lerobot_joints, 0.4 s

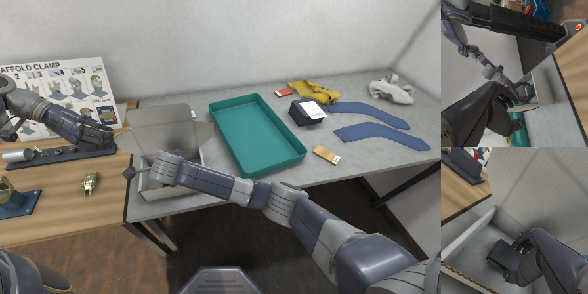R joints -18 49 -60 76 7 -84 63, 462 166 42, 1 1 -100, 98 21 1, 49, tips 15 14 125, 21 79 125, 4 79 125, -13 78 122, -27 75 109. L joints 64 79 -71 55 124 -109 -149, 491 356 197, 45 -49 -74, 73 68 -1, 30, tips 15 -25 124, 21 -69 125, 4 -69 125, -13 -70 121, -28 -72 109. Torso joints 557. Base. Head 0 50. Camera 111 2 613, 64 0 -77, 0 -100 0
{"right_j1.pos": -17.7, "right_j2.pos": 48.6, "right_j3.pos": -59.6, "right_j4.pos": 76.0, "right_j5.pos": 7.4, "right_j6.pos": -84.4, "right_j7.pos": 62.7, "right_grip.pos": 51, "right_thumb_x.pos": 14.9, "right_thumb_y.pos": 14.4, "right_thumb_z.pos": 124.6, "right_index_x.pos": 21.1, "right_index_y.pos": 78.9, "right_index_z.pos": 125.3, "right_middle_x.pos": 4.4, "right_middle_y.pos": 78.6, "right_middle_z.pos": 125.3, "right_ring_x.pos": -13.1, "right_ring_y.pos": 78.2, "right_ring_z.pos": 122.1, "right_little_x.pos": -27.3, "right_little_y.pos": 75.2, "right_little_z.pos": 108.9, "left_j1.pos": 63.9, "left_j2.pos": 78.6, "left_j3.pos": -71.2, "left_j4.pos": 55.2, "left_j5.pos": 124.3, "left_j6.pos": -109.2, "left_j7.pos": -149.4, "left_grip.pos": 31, "left_thumb_x.pos": 15.2, "left_thumb_y.pos": -24.8, "left_thumb_z.pos": 124.3, "left_index_x.pos": 21.1, "left_index_y.pos": -69.5, "left_index_z.pos": 125.3, "left_middle_x.pos": 4.1, "left_middle_y.pos": -69.5, "left_middle_z.pos": 125.3, "left_ring_x.pos": -12.6, "left_ring_y.pos": -69.9, "left_ring_z.pos": 121.3, "left_little_x.pos": -27.5, "left_little_y.pos": -71.9, "left_little_z.pos": 109.4, "t1.pos": 557.2, "forward.pos": 0.0, "left.pos": 0.0, "turn_left.pos": 0.0, "pan.pos": -0.1, "tilt.pos": 50.3}

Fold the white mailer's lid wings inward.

{"right_j1.pos": -17.7, "right_j2.pos": 48.6, "right_j3.pos": -59.6, "right_j4.pos": 76.0, "right_j5.pos": 7.5, "right_j6.pos": -84.5, "right_j7.pos": 62.7, "right_grip.pos": 61, "right_thumb_x.pos": 14.9, "right_thumb_y.pos": 9.6, "right_thumb_z.pos": 124.6, "right_index_x.pos": 21.1, "right_index_y.pos": 83.9, "right_index_z.pos": 125.3, "right_middle_x.pos": 4.4, "right_middle_y.pos": 83.6, "right_middle_z.pos": 125.3, "right_ring_x.pos": -13.1, "right_ring_y.pos": 84.2, "right_ring_z.pos": 122.1, "right_little_x.pos": -27.6, "right_little_y.pos": 85.6, "right_little_z.pos": 109.0, "left_j1.pos": 63.2, "left_j2.pos": 79.0, "left_j3.pos": -70.9, "left_j4.pos": 54.2, "left_j5.pos": 123.7, "left_j6.pos": -110.1, "left_j7.pos": -150.6, "left_grip.pos": 31, "left_thumb_x.pos": 15.3, "left_thumb_y.pos": -24.7, "left_thumb_z.pos": 124.3, "left_index_x.pos": 21.1, "left_index_y.pos": -69.5, "left_index_z.pos": 125.3, "left_middle_x.pos": 4.1, "left_middle_y.pos": -69.4, "left_middle_z.pos": 125.3, "left_ring_x.pos": -12.7, "left_ring_y.pos": -69.9, "left_ring_z.pos": 121.1, "left_little_x.pos": -27.5, "left_little_y.pos": -71.4, "left_little_z.pos": 109.4, "t1.pos": 557.2, "forward.pos": 0.2, "left.pos": 0.0, "turn_left.pos": 0.0, "pan.pos": -0.1, "tilt.pos": 50.3}
